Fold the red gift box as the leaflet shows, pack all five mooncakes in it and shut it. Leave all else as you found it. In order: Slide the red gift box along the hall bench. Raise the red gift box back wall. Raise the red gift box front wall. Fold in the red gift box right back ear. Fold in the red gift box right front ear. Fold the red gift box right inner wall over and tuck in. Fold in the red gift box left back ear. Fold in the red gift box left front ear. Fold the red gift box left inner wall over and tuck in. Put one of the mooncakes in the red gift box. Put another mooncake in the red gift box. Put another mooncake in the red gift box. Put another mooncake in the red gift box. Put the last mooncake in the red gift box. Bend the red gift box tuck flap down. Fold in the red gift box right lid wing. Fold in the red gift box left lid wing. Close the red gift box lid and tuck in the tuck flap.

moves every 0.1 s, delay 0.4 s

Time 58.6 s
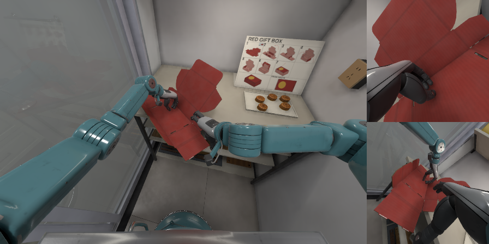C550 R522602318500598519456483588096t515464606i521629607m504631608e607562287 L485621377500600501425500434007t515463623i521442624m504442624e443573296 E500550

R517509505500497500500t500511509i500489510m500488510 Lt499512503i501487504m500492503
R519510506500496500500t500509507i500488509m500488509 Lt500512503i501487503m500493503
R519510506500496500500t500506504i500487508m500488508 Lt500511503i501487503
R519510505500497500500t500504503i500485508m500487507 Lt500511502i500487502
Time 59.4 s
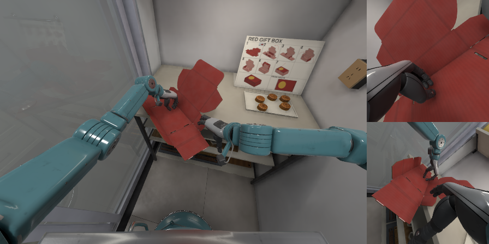C550 R530606320499598519451483585096t515477617i521614620m504614621e616560279 L485621377501600501425501434012t515465623i521439625m504437625e443573296 E500550

R512518505500498500500t500511504m500496500 Li500495501m499498501
R502533505m500499500 Li500496501
R495538504t500509503i500493501m500497501 L498512498i500497501m500500501
R493532502t500503500i500499500m500499500 L498510498i500499501
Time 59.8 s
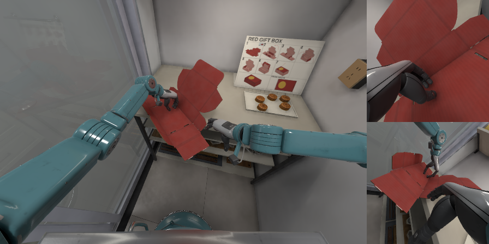C550 R538610322498598520446482582096t515483621i521597626m504599625e622557273 L485621377501600501425501434019t515469624i521434626m504435626e443573296 E500550

R492520499t500503500 L498508498t501504501m500501500
R491508496 L498507498t501503501i501500500
R491501494500501500500t500503500i500499500m500499500 L499506499t501502501i500501500m500501499
R490500494500503500500t500514502i500490501m500495500 L500506501t501501501m500502499
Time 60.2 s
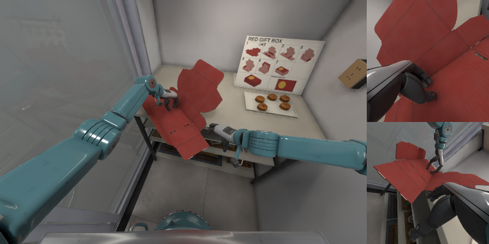C550 R540622324498598519445483581087t515493625i521595626m504597625e622562270 L485621377501600501425501434022t514472625i521433626m504435626e443573296 E500550

R489501494500505500500t500501500i501500500m499500500 L501506503t501500500i500503499
R488500494500507500500t500498499i501504499m500502500e488509508 L501506504
R486500494499507500500i501507499m500503500 L502506505t500497499i500502499
R486500495500507500500i501506499 L502506505t500495499
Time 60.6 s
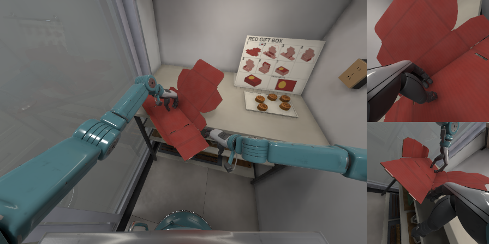C550 R537627322498598520445482582083t515497625i521595626m505596625e619566271 L485620377501600501425501434023t515472625i521433627m504436626e443573296 E500550

R489501496500506500500 L502506504t500494499i500501500
R492500497500504500500i501504499 Lt500494499
R494500498 L501506501t500494499
Ri501503500 L500506501t501494499
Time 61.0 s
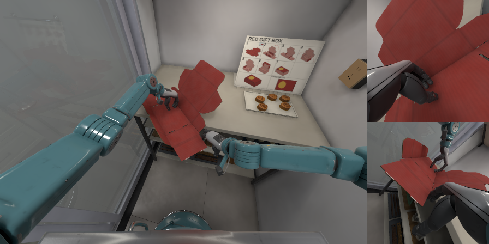C550 R532627320500598519453483586080t515499625i521594625m504595625e615570274 L486621379500600500425500434022t515475626i521437626m504437626e445570297 E500550

R503496500i501502500
R510488499 L500508500t502495499
R521478506i501500500 L500510500t502494499
R532469517i500498500 L500511499
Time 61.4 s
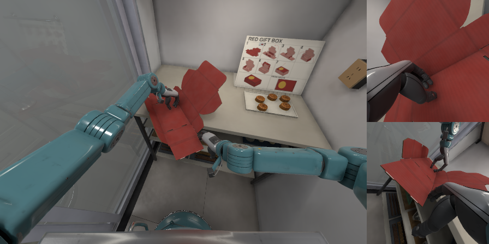C550 R529627318501598520459482589083t515498624i521597625m504596625e611574276 L487621380500600500425500434018t514471625i521437626m504437626e447567298 E500550

R536469531 L500512499
R534477544i499498500e517469496
R526487540 Lt501493499
R513495521 Li499501500
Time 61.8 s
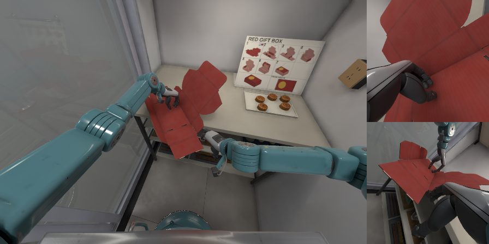C550 R533622319501598520458482589084t515498624i522598625m504596625e615570274 L487621381500600500425500434018t515470625i521437626m504437626e448567299 E500550

R503500506 Li499501499
Lt501492498
hold
Li501499500
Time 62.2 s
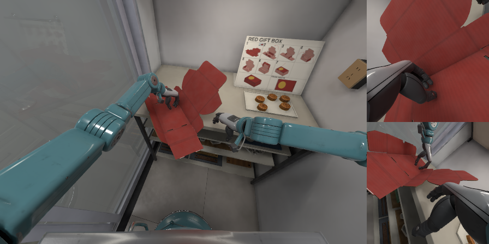C550 R546611333501598520458483589083t515498624i521596625m504596625e622558272 L487621381500600500425500434018t515470625i521438626m504437626e448566299 E500550

Li501499501
R503501501500501500500
R503502500 Lt502492498
R485509500
R463515500 L500512499
R455512492
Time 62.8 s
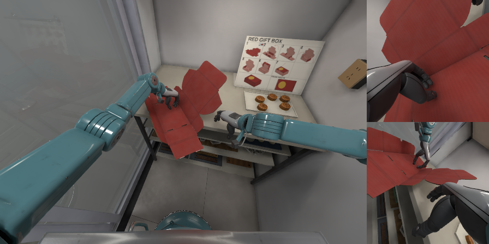C550 R547611335501598520458482589083t515498624i521596625m504596625e623557272 L486621381500600500425500434017t515470625i521438625m504437625e448566299 E500550

R459503484e473516521 Lt500499500i500496501
R462497487e473510521 Lt499501500i500495501
R462493496e469508522 Lt499502501m501498501
R463493506499500500500i502500500e467505522 Lt499503502i500494502
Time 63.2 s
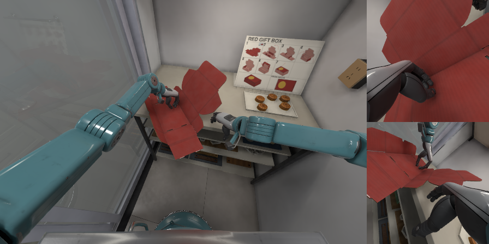C550 R540614334501598520459482590083t515498624i521596625m504596625e618562276 L487621381501600501425501434008t516463623i521441625m504439625e448567299 E500550

R467493514e468501521 Lt499505502m501497501
R472497521 Lt498506502i500493502
R477501524i501501500 Lt498508502m500498501
R483506526i500501500 Lt498509502m499498501
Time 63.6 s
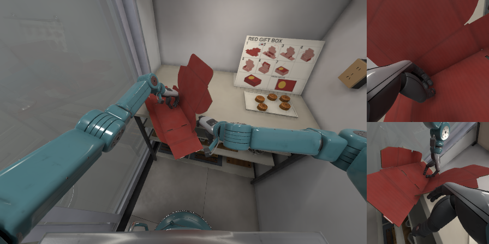C550 R524613329501598520459482590082t515498624i520595625m504596625e606567285 L487621381501600501425501434008t516463623i521441624m504439625e447567299 E500550

R489509527m500502500 Lt498510502i500492502
R497511528i499500500 Lt498511502
R501511527499500499500m500502500 Lt498512502
R493506521492500496500 Lt498512502i501492502
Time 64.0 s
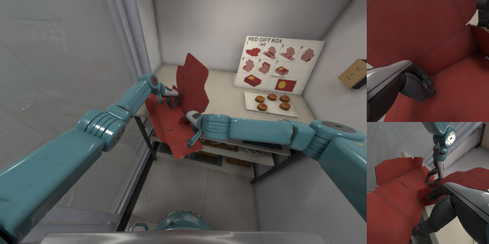C550 R511612336501598519460483590082t515498624i522595625m504594625e594568292 L487621381501600501425501434009t516462623i521440625m505438625e448567299 E500550

R481500514483500493500m500502500e464481520 Lt498512502
R474496510479500491500m500502500 Lt498512502
R475497509480500491500 Lt498512502
R482505506487500495500
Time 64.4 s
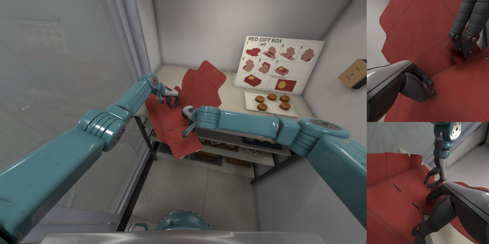C550 R509616347502598519459484590082t515498624i521596625m504595625e588568294 L487621381501600501425501434011t516465624i521439625m504437625e448567299 E500550

R491513504495500498500m500499500 Lt498511502i500493501
R498514502 Lm500499500
R500510502 Lt497510502m500501500
R500507501
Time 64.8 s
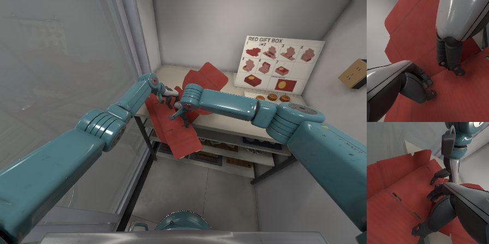C550 R500615351513599492459513590083t515498624i521596625m504597625e570561302 L487621381501600501425501434015t516468624i521438626m504437626e448567299 E500550

R501509500 Li501498500
Lt498507501i500500501
Ri501502500 Li500502500
Lt499504500i500505499
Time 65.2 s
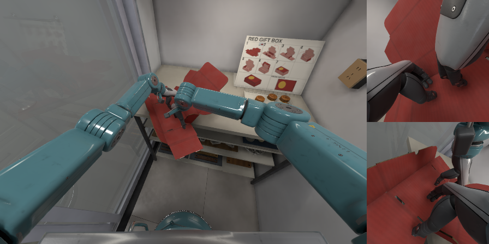C550 R498619352515598488459517590083t515498624i521595625m504596625e565562302 L487621381501600501425501434020t515470625i521434626m504436626e448567299 E500550

Ri502502500 Lt500501500i500505499
Ri502503500 L497511499t500504500i500502499m500497500
L498498499t500510500i500493500m500491500
L496484498499501501500t500517499i500486499m500486499
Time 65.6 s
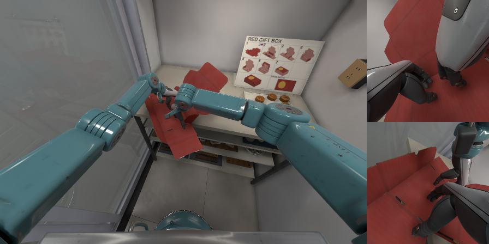C550 R497619352514598490459515590082t515498624i520594625m504596625e566562302 L487621381500600501425501434024t514475625i521432627m504437626e448566299 E500550

Ri502504500 L488473492498507505500t501519499i500483500m500483500
Ri502505500 L478471484497514509500t501510499i500486500m500486500
Ri502506500 L473474480495518512500t501503500
R501509500 L471477479495518512500
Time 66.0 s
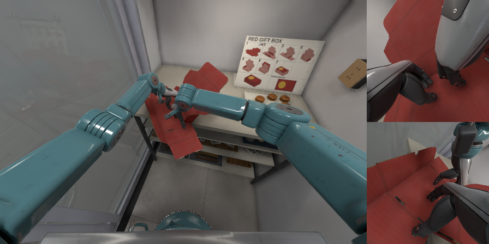C550 R497619352514599490459515590082t515498624i520594625m504596625e566562301 L487620380500600500425499434027t514477625i521435626m504434626e447567299 E500550

Ri503507499 L468484480496513509500
L464493481497508506500t500499500
Ri503508498 L464503483497504503500
L467512486
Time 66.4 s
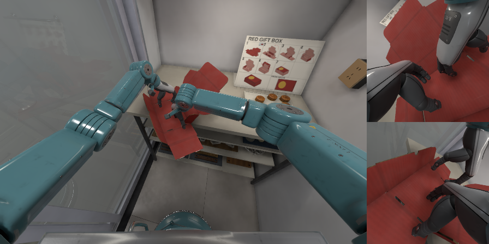C550 R498619352514599490459515590082t515498624i521593626m504596625e566562301 L479609374488599497416488448060t515492624i522417626m504417625e440566299 E500550

Ri502509498 L478525492
R501509499i502510498 L491535498
L508531505
L522520510
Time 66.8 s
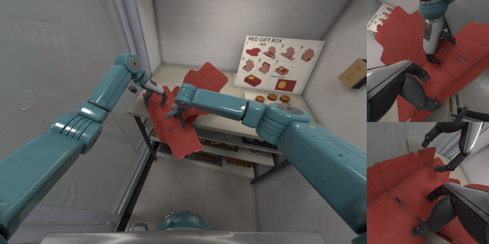C550 R497619352514599490459515590081t515498624i521593626m504596625e566562302 L464604366478597496411478460060t515491624i522416626m504416625e429569297 E500550

Ri503510498 L528512513
Ri503511498 L526510513
L517509509
Ri503511497 L507510504t501498500
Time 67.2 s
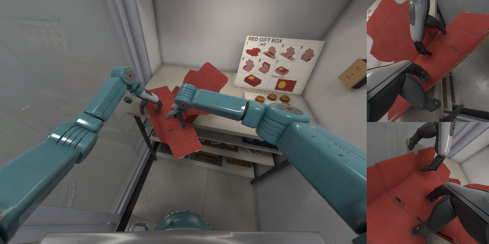C550 R498619352514599490459515590082t515498624i521594626m504596625e566562302 L460616364478597495411477460060t515491624i522416626m504416625e427574294 E500550

L501513501i500494500
Ri502508498 L499514500t501497500i499491500
Ri501506499 L495515499t500498501i499489501m500496501
Ri501504499 L492515498t500498501i499487501m500495501
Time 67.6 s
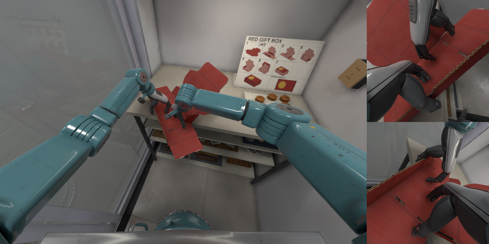C550 R498619352514599490459515590083t515498624i521596626m504596625e566562302 L470619368478597495411478460059t515492624i521421625m504417625e436570297 E500550

Ri500502500 Li499486501m500495501
Ri500501500 Li499485500m500496501
Ri500500501 Lt500499500i499485500m500496501
Ri500499500 Li499485500
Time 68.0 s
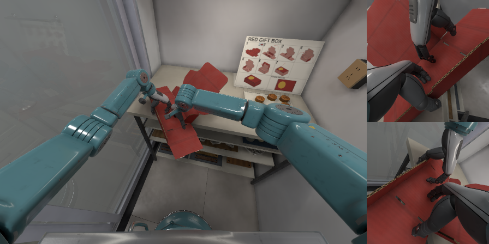C550 R497619352514599490459515590085t515498624i522601624m504596625e566562302 L470620369479598496410480460055t515491624i521423624m504419625e436571297 E500550

Ri500498500 Li499484500
Ri500497500 Li499483500
Ri500496501 Lm501497501
Lt500500499i499482499
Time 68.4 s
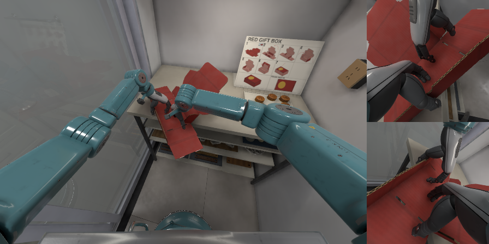C550 R497619352514599490459515590085t515498624i522601625m504596625e566562302 L469619369480598497410481461057t515490625i521420625m504416625e435572297 E500550

Ri500495501 L497515499i498481499
Ri500494501 Lm500498501
Ri499493502 Li498481499
Li498480499m500499501
Ri499492502m500501500 Lm501500501
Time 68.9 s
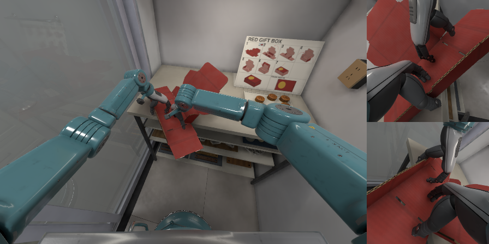C550 R497619352514599490459515590085t515498624i522600624m504595625e566562302 L469619369481598497410481461058t515490624i522419625m504415625e435572297 E500550

Ri500492501 Lt499500500i498481498
R503507500i500491501 Li499483498m500501500
R503499500i500491501 L497516500t499500501
R503489498499501499500i500490502 Lm500502499
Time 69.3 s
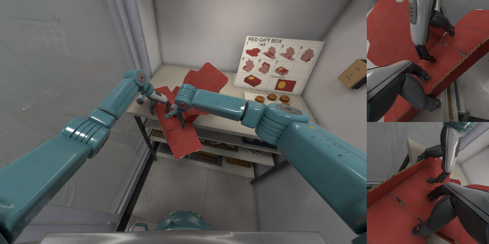C550 R497619352514599490459515590084t515498624i521599625m504596625e566562302 L469619368481598497410481461060t515490624i521416626m504414626e435572297 E500550

R500482489510501504500i501496501 Li499484498
R497482476520500508500i500503500 L498515500t500499500i500489499
R494483465520500509500i500505499e529508493 Lt501494500i500499500m500501500
R491481461516500508500i500505499e516506495 Lt501489499i500505500m500503500
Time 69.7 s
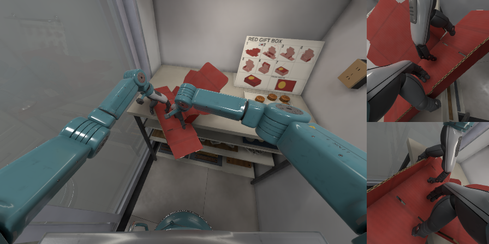C550 R498618352514598489459516590081t515498624i521592626m504596625e566562302 L469619368481598496410481461062t515491624i521415626m504414626e435572297 E500550

R486482457509500505500e501505497 L497514499t501488499i500505500
R482485453e487504500 Lt500495500i500502501m500501500
R478491452e476505502 L494514498t500496500i500504500m500504500
R475498453e468508501 L494515498t500497500i500503500
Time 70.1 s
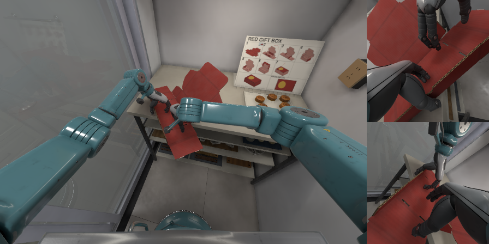C550 R495609341504599514459489591082t515498624i521594626m504596625e576563300 L470619368481598496410481461058t515489625i521416625m505416625e435571297 E500550

R470507460 Lt500498500m500502500
R466515469 Lt500499500i500502501
R480525482 Li500501501
R503530494 Lt499500500
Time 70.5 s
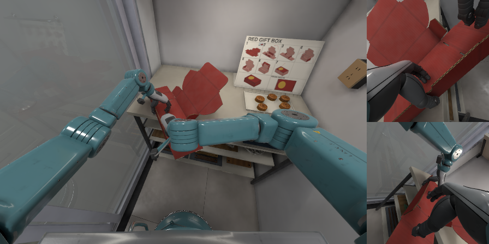C550 R488604321500598520460482590083t515498624i521595626m504596625e572566300 L470619369481598497410481461050t515484624i521418625m505420625e436571297 E500550

R522523502e524507497 L494516497
R529511507e532499500
R529502515e533494501
R526501521e531492500 Lt501500500
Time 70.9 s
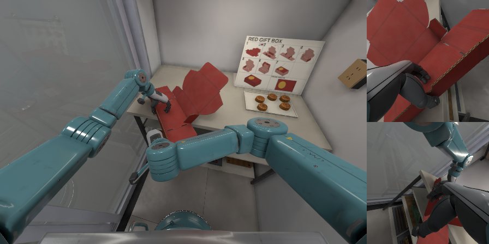C550 R478611309501598519460483590083t515498624i521595626m504596625e558572298 L470619369481598497410481460050t515484624i522418625m505421625e436571297 E500550

R521500528e526491501
R515500532500500500500e519490501 Li500500501
R507500534m499500500e510491502
R499500533e500493503
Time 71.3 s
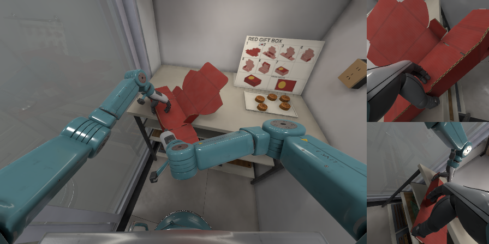C550 R490615313501598519460483590083t515498624i521595626m505596625e570572297 L470619369481598497410482460050t515485624i521419625m505421625e435572296 E500550

R492501530e492495504
R487501526
R482501522
R478500518
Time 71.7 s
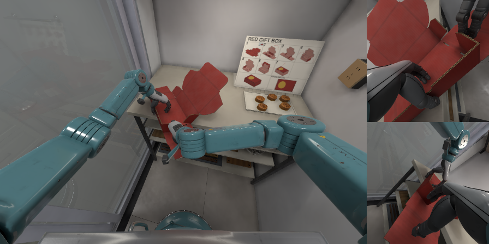C550 R495615325501598519460483590082t515498624i521595626m504595625e578569297 L470619369481598497410482460051t515485624i521419625m505421625e435572297 E500550

R492490510
R512478500i500502500
R519474484e520487502
R512476470e513490502
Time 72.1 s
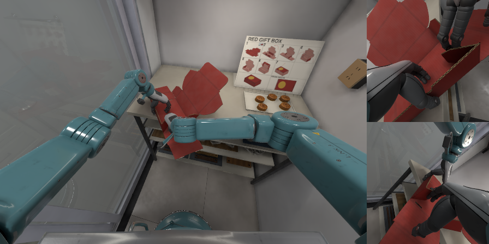C550 R489615335501598519460483590082t515498624i521595626m504596625e573567299 L470619369481598497410482460051t515486624i521419625m505421625e435572297 E500550

R505485474
Ri500499500
hold
hold
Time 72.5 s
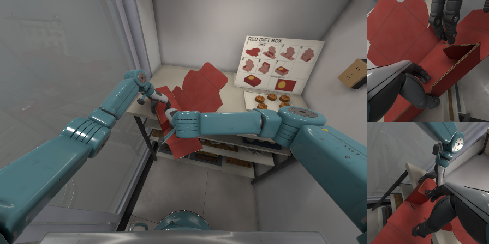C550 R492604330500598520460482590083t515498624i521597626m504596625e576562300 L470619369482598497410482460051t516486624i521419625m505421625e435572296 E500550

R499501501
hold
R499501501
R498501501
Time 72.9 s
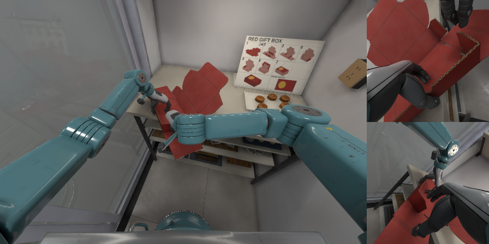C550 R493603327501598520460482590083t515498624i521596626m504596625e576562300 L470619369482598497410482460051t516486624i521419625m505421625e435572296 E500550

hold
R499501501
hold
hold
R518504489511496501500
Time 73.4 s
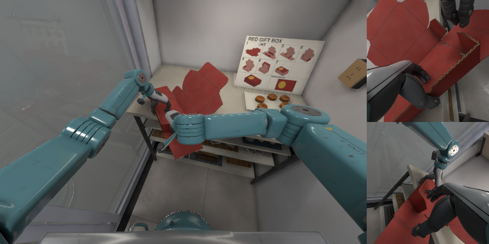C550 R493603327501598519460482590083t515498624i521595626m504596625e576562300 L470619369482598497410482460051t516486624i521419625m505421625e435572296 E500550

R536508475522492502500
R543511468526490504500e553515475
R540513469526490504500e551515469
R535521470526490504500e545519464
R531529470526490503500
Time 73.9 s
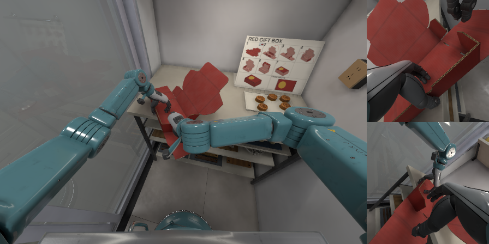C550 R498603324499595530456472586083t515498624i521596626m504596625e580563299 L470619368482598497410482460051t516486624i521418625m505421625e436572296 E500550

R528535470526490503500
R524539472525490503500
R517544478520492503500e507524470
R511547486515494502500e497527474
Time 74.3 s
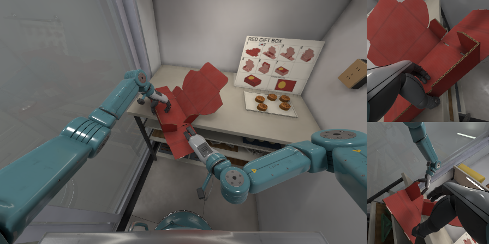C550 R513609312487576563448440561083t515498624i521596626m504596625e600570287 L470619369482598497410482460051t516486624i521419625m505421625e435572297 E500550

R505549494511495501500e489528480
R502548500508496501500
R496531511
R491511522
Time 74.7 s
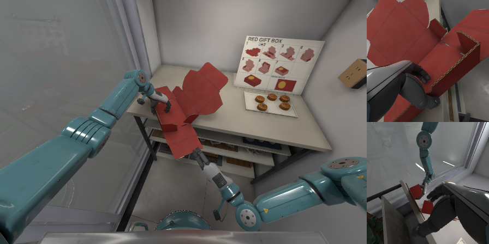C550 R522626302475552582446422532083t515498624i521596626m504596625e609580272 L470619369482598497410482460051t516486624i521419625m505421625e435572297 E500550

R489501527
R490497526
R493487519
R496475512e507487510
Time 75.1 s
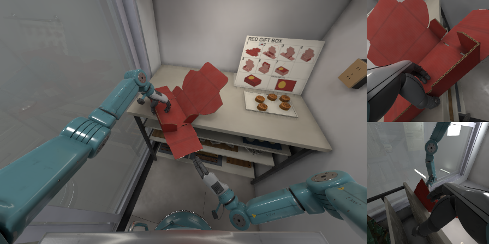C550 R522641303470542585446419521083t515498624i521596626m504596625e603590266 L470619369482598497410482460051t516486624i521419625m505421625e435572296 E500550

R499468509500500499500
R500465511
R500465515
R499467520500499500500m500501500 L494515498
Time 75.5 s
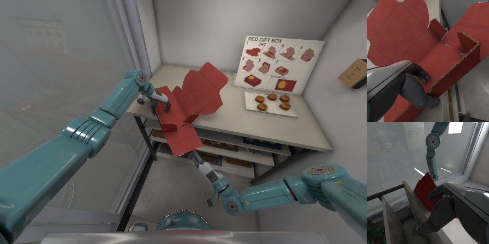C550 R518637312470543585446419522083t515498624i521596626m504596625e601589270 L470619369482598497410482460051t516486624i521419625m505421625e435572296 E500550

R499470525500498500500e508479512
R499474528m500502500e505479513
R499478530500499499500
R498480531500499499500
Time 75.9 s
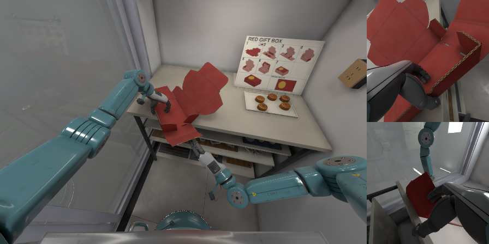C550 R518622317471543585445420522082t515498624i521596626m504595625e606581274 L470619369482598497410482460054t516488624i521417625m505421625e435572296 E500550

R497484532500499499500
R497488533500499500500m499502500
R496492531500499500500e494489512
R496495529500499499500
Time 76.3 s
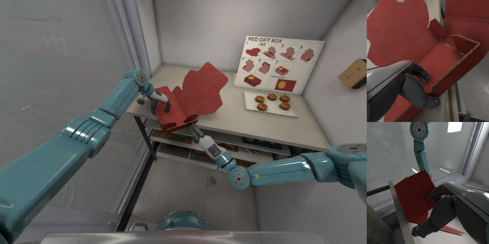C550 R517611328469543585443420520082t515498624i521596626m505595625e609573278 L470619369482598497410482460052t516487624i521418625m505421625e435572296 E500550

R497501525
R499506521
R500508519
R499508520501499501500m500499500
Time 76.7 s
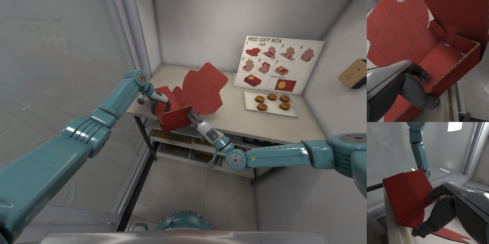C550 R516606341468543584442420519083t515498624i521596626m504596625e608568283 L470619369481598497410482460052t516486624i521418625m505421625e435572297 E500550

R496507524506497505500
R492506525510494506500
R484504513508494500500m500499500e481504511
R478502500504496491500i500499500
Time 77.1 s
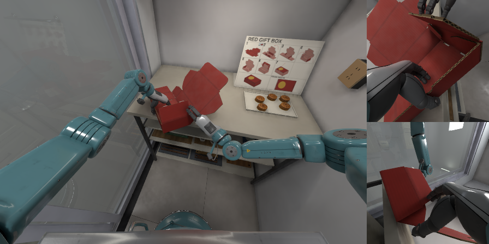C550 R515607349467543584442420518084t515498624i521596626m504598625e605568285 L470619369481598497410482460052t516486624i521418625m505421625e435572297 E500550

R475500494502497486500
R475501493501497485500i501498500
R480503495501497484500
R487506497501498483500t503503501i502498500
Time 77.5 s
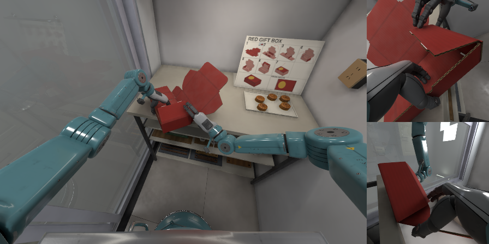C550 R511608355460532586444418504085t514497624i520597625m504596625e598570289 L470619369481598497410482460052t516486624i521418625m505421625e435571296 E500550

R491508498502498482500t504503501
R492508499500498483500t504504501e496486508
R494506500493500486500e496481510
R495504501486502489500t504505501i502499501e495477511
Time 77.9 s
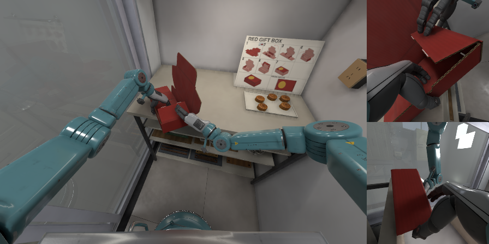C550 R503608353465537586427432500086t513495624i520596625m504596625e596567291 L470619369481598497410482460052t516486624i521418625m505421625e435572297 E500550

R495504500483504490500e492473512
R496504500482504491500t504505501e488468514
R498503499481504494500e489468512
R499501499481505497500t504505501
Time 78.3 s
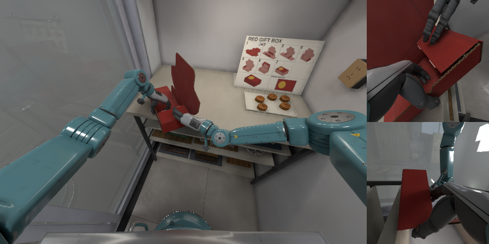C550 R502610353474548584414449502084t514496624i521595625m504596625e595561294 L470619369481598497410482460051t516486624i521419625m505421625e435572297 E500550

R500500498481506498500
R500500498481506498500t504505501
R500500499481505499500i500498500
R500501500483505499500
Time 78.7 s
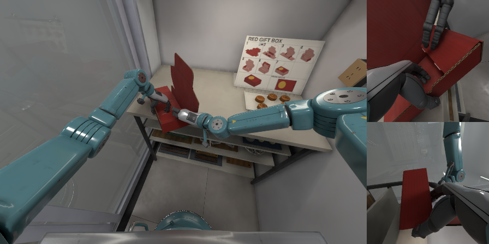C550 R502611353484569570410460519084t514497624i522596626m504596625e591549299 L470619369481598497410482460051t516486624i522419625m505421625e435572296 E500550

R501500502489504499500t499500500i500497500
R500500501494501498500t497497500i500496501
R499501501t497497499
Ri500496501
